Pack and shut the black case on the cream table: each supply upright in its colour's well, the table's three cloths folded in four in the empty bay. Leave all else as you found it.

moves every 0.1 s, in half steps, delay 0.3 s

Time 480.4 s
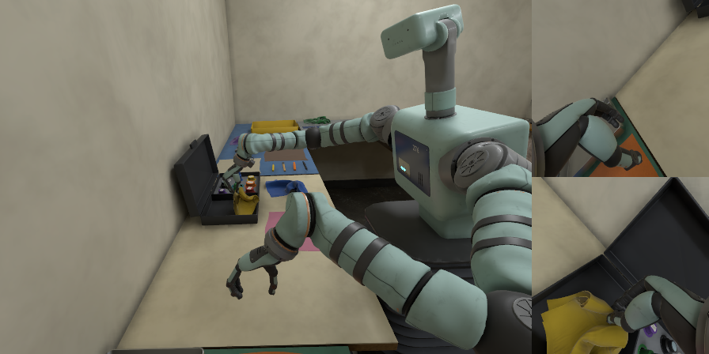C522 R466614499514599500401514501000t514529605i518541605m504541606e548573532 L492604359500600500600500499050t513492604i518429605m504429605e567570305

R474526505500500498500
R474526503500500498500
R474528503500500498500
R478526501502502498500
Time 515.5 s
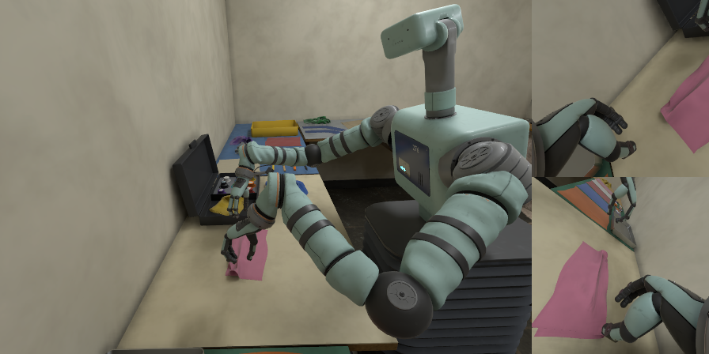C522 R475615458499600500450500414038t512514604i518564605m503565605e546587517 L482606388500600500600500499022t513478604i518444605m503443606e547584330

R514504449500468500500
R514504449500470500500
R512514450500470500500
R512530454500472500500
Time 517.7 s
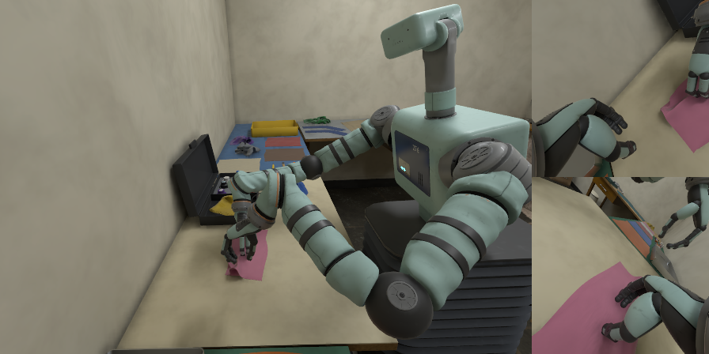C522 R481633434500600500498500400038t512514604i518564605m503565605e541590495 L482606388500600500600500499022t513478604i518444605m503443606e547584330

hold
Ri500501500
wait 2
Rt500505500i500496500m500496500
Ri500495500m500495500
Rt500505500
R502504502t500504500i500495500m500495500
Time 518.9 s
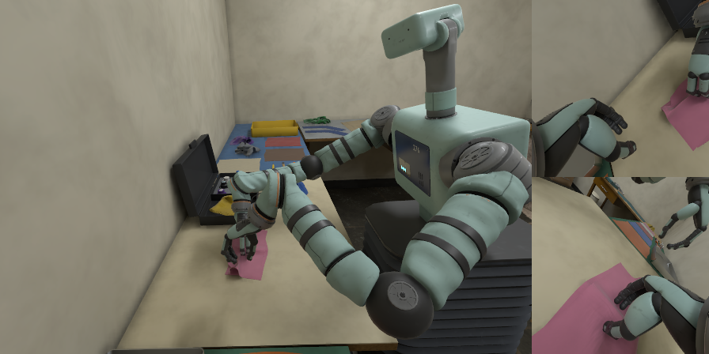C522 R481634434500600500499500400030t512518604i518560605m503560605e541590494 L482606388500600500600500499022t513478604i518444605m503443606e547584330

Rt500505500i500494500m500495500
Rt500505500i500494500m500495500
Rt500505500i500493500m500495500
Rt500505500i500493499m500495500
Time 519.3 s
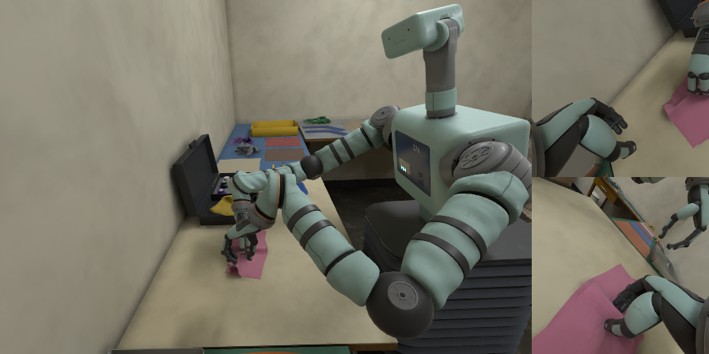C522 R481633434500600500499500400020t512521605i518555606m503553605e541590494 L482606388500600500600500499022t513478604i518444605m503443606e547584330

Rt501506500i500493499m500495500
Rt500506500i500493500m500495500
Rt500507500m500495500
Rt500503499i500494499m500494500
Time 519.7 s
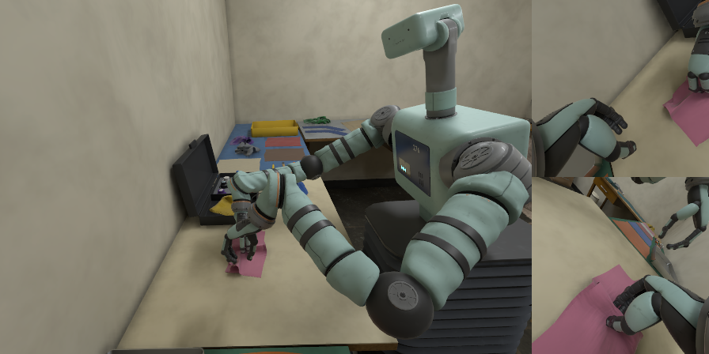C522 R481633434500600500499500400010t512526605i518549606m503548605e541590494 L482606388500600500600500499022t513478604i518444605m503443606e547584330

Rt500505498m500499499
Rt502520493i499489496m501495497
Rt504535484i497481490m501491494
Rt507545473i496474483m501486492
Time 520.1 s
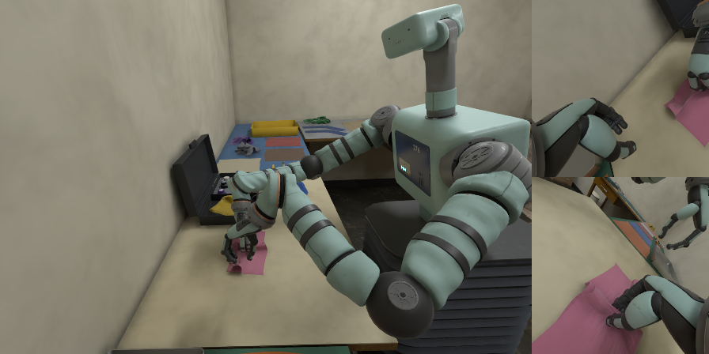C522 R481633434500600500499500400004t512527606i518544606m503543606e541590494 L482606388500600500600500499022t513478604i518444605m503443606e547584330

Ri496475484
hold
hold
hold
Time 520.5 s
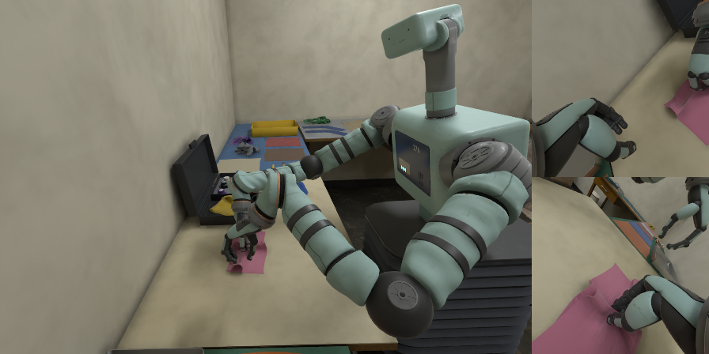C522 R481633434500600500499500400000t513529605i518541605m503542605e541590494 L482606388500600500600500499022t513478604i518444605m503443606e547584330

R504496502
R504486502
R504468502
R504450502i497473483
R504444502
R504444500
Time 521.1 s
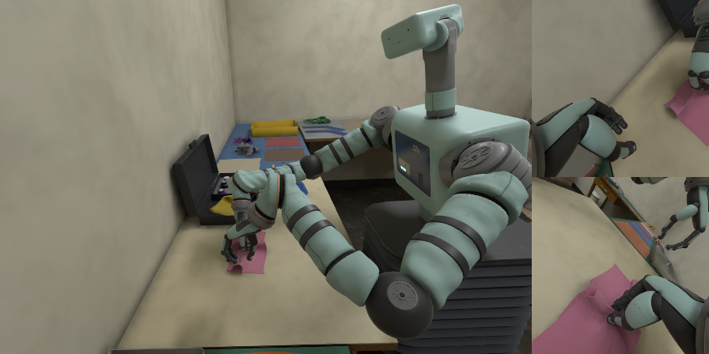C522 R481633434500600500499500400000t513530605i518541605m504542605e540590495 L482606388500600500600500499022t513478604i518444605m503443606e547584330

R504444502
R504444502i497473483
R508446502
R510446506
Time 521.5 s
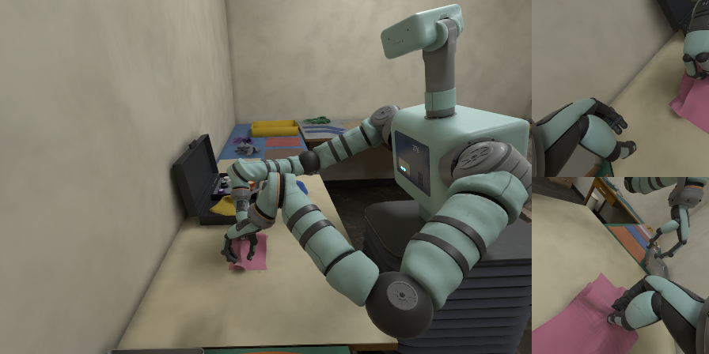C522 R481623434500600500499500400000t513530605i518541605m504542605e539586497 L482606388500600500600500499022t513478604i518444605m503443606e547584329

R514446507
R516448509
R514452509500500500500
R512458508
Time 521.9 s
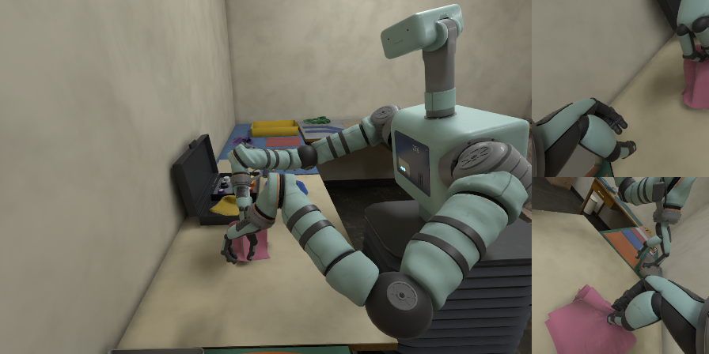C522 R482610435500600500499500400000t513530605i518541605m504542605e537581500 L482606388500600500600500499022t513478604i518444605m503443606e547584330

R510472504
R508482504
hold
hold
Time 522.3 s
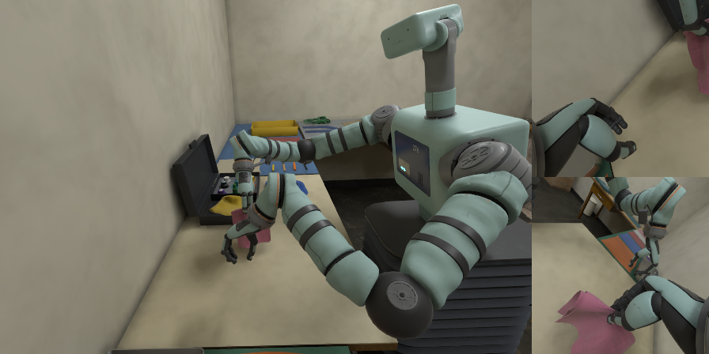C522 R485600436500600500499500400000t513530605i518541605m504542605e536577504 L482606388500600500600500499022t513478604i518444605m503443606e547584330

hold
hold
hold
hold
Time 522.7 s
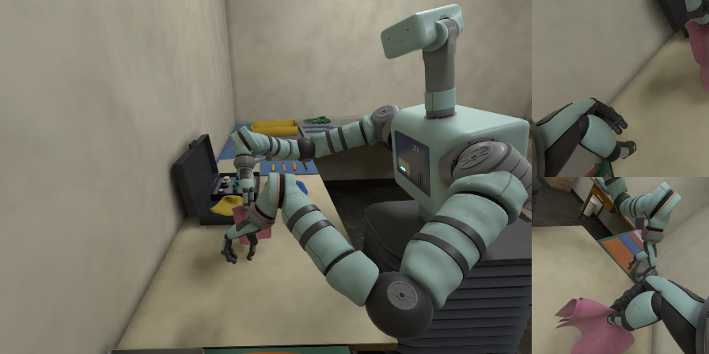C522 R485598437500600500499500400000t513530605i518541605m504542605e536576505 L482606388500600500600500499022t513478604i518444605m503443606e547584330

R502496500
hold
hold
hold
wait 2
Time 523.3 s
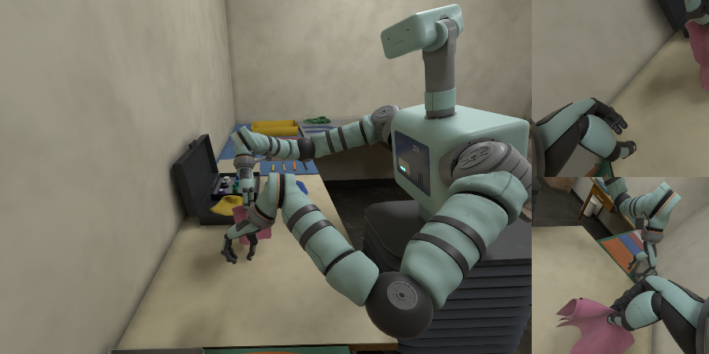C522 R485598437500600500499500400000t513530605i518541605m504542605e536576505 L482606388500600500600500499022t513478604i518444605m503443606e547584330

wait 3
R506496506500504500500
R510496512500512500500
R515496523500522500500
R521496533500530500500
R525496537500532500500
R524496539500532500500
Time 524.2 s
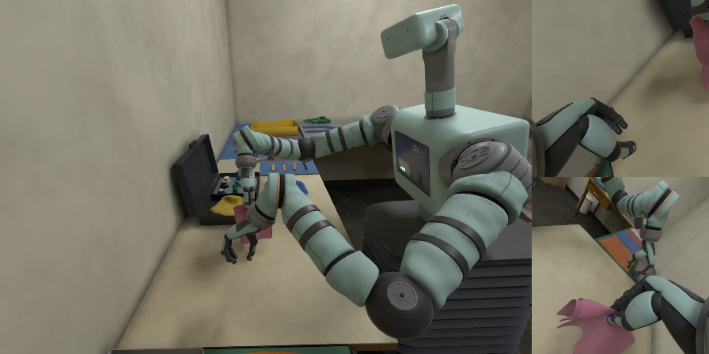C522 R486598438500600500495500400000t513530605i518541605m504542605e536576507 L482606388500600500600500499022t513478604i518444605m503443606e547584330

R523496537500534500500
R523496535500534500500t507543473
R523496535498532500500
R523496537498532500500
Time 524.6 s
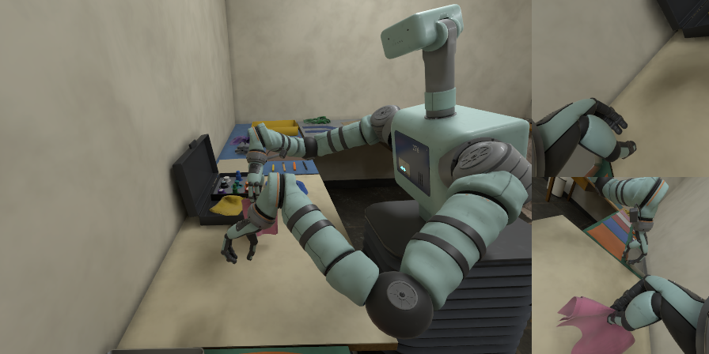C522 R491598446500600500468500405000t512530605i518541605m504542605e542579518 L482606388500600500600500499022t513478604i518444605m503443606e547584329

R523496537500534498500e527502535
R522496539500534498500e527502531
R518498543500534500500
R514500549500534500500
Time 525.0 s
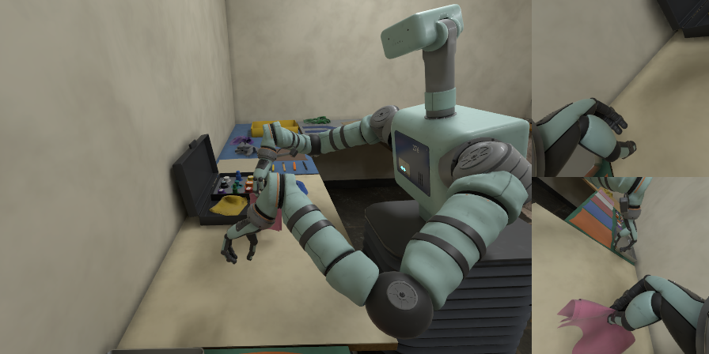C522 R496597454499600500445499416000t512530605i518541605m504542605e548579528 L482606388500600500600500499022t513478604i518444605m503443606e547584330

R512502551500532498500
R512504551502532498500
R510502552502534500500
R510502552500534500500
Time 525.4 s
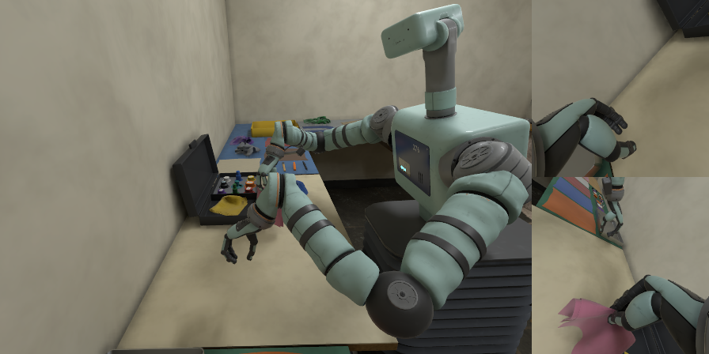C522 R499598464500600499425499434000t512530605i518541605m504543605e555578536 L482606388500600500600500499022t513478604i518444605m503443606e547584330

R512502553500532500500
R512502553502532500500
R510502552502534500500
R510502552500534500500e527494519
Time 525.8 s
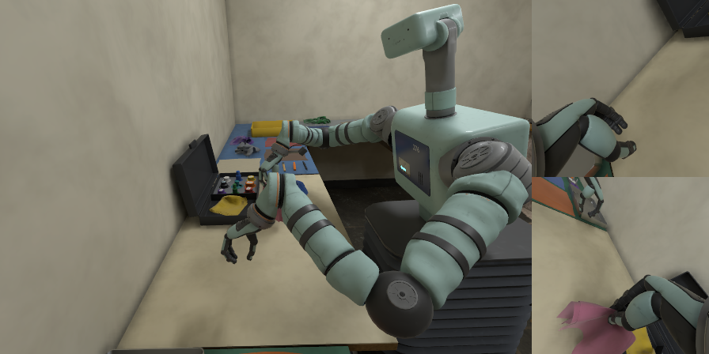C522 R501599476500600499411500455000t511530605i518541605m504543605e562576544 L482606388500600500600500499022t513478604i518444605m503443606e547584330

R508504552500534500500
R502506552500534500500
R482514547502528500500
R462522541502522498500
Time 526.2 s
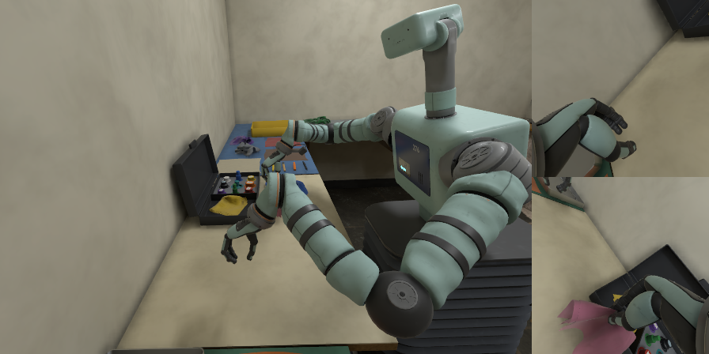C522 R503600488500600499402500479000t511530605i518541605m504543605e570573550 L482606389500600500600500499022t513478604i518444605m503443606e547584330

R447522528500516496500
R437518515500508496500
R432514505500504496500
R432510499502500496500
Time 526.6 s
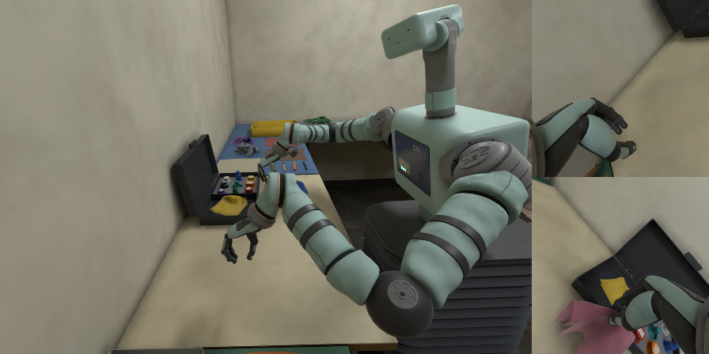C522 R497604498501600500400501499000t511530605i518541605m504543605e572573551 L482606389500600500600500499022t513478604i518444605m503443606e547584330

R438506497502500496500
R448506498500500496500
R464502499
R478500497
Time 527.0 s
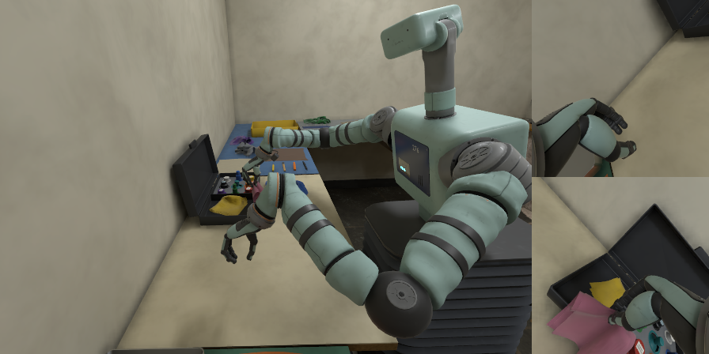C522 R482608500505600500400505501000t511530605i518541605m504543605e563576545 L482606389500600500600500499022t513478604i518444605m503443606e547584330

R490498498
hold
hold
hold
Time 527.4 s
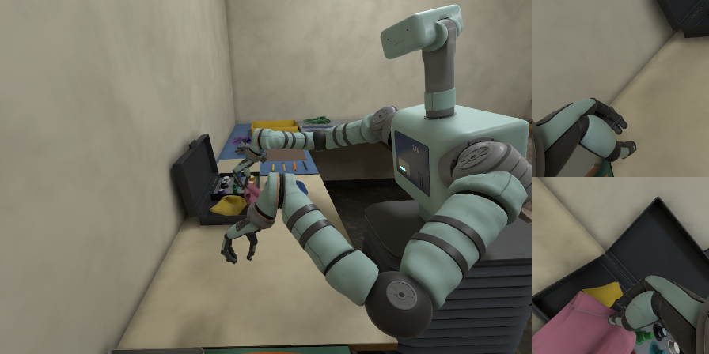C522 R475609499507600500400507501000t511530605i518541605m504543605e557577539 L482606389500600500600500499022t513478604i518444605m503443606e547584330

hold
hold
hold
hold
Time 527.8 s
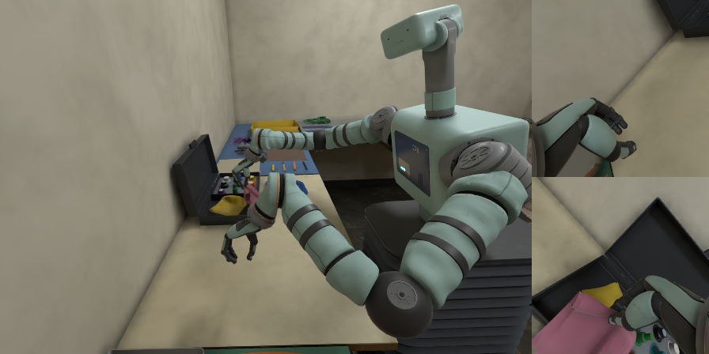C522 R475609499507600500400507501000t511530605i518541605m504543605e557577539 L482606389500600500600500499022t513478604i518444605m503443606e547584330

hold
R498498498
R490500496
R478504493500500498500
R470510491
R466512489500500498500
R466510489500500498500
R466512491500500498500
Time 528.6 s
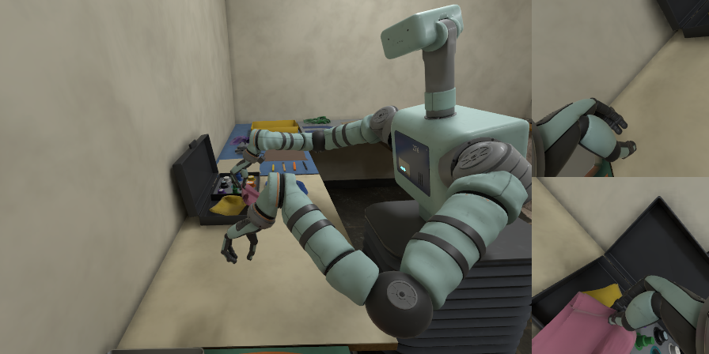C522 R472610499507600500400507501000t511530605i518541605m504543605e555577537 L482606389500600500600500499022t513478604i518444605m503443606e547584330

R468514493500500498500
R470518493
R474524495502500500500
R476526497502500500500
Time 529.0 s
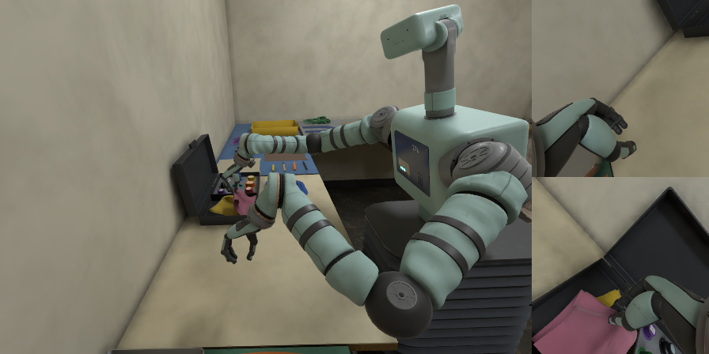C522 R464614497510600499401510501000t511530605i518541605m504543605e549578530 L482606389500600500600500499022t513478604i518444605m503443606e547584330

R476526497500500500500
R478526499500500500500
R480526499
R482524499500500500500
